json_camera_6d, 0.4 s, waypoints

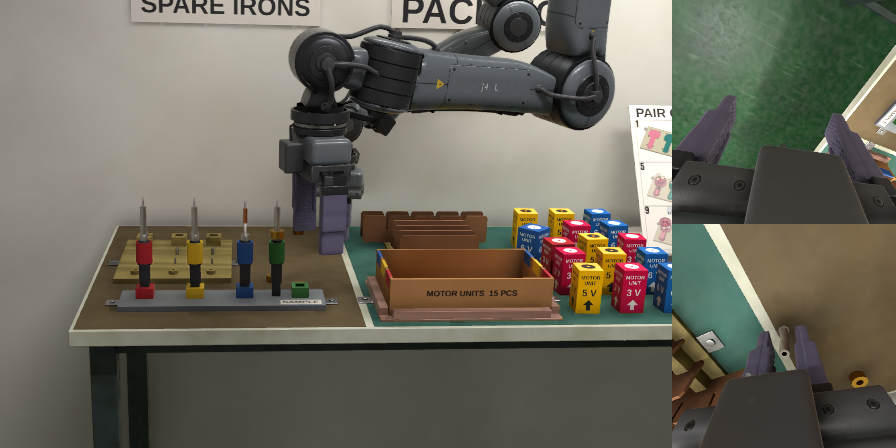R 0 17 1774, -3 96 27, -99 -6 11, 24. L -23 10 1159, -3 96 27, -33 -26 91, 94. Base. Camera 528, 3 -96 -27
{"right": {"position": [0.000, 0.017, 1.774], "rotation": [-0.123, 0.263, -0.957, -0.992, -0.062, 0.110], "gripper": 0.024}, "left": {"position": [-0.023, 0.010, 1.159], "rotation": [-0.944, 0.062, -0.324, -0.328, -0.264, 0.907], "gripper": 0.094}, "base": [0.000, 0.000, 0.000]}

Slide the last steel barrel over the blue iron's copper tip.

{"right": {"position": [-0.001, 0.017, 1.774], "rotation": [-0.123, 0.263, -0.957, -0.992, -0.063, 0.110], "gripper": 0.021}, "left": {"position": [-0.023, 0.010, 1.159], "rotation": [-0.944, 0.062, -0.324, -0.328, -0.264, 0.907], "gripper": 0.094}, "base": [0.000, 0.000, 0.000]}
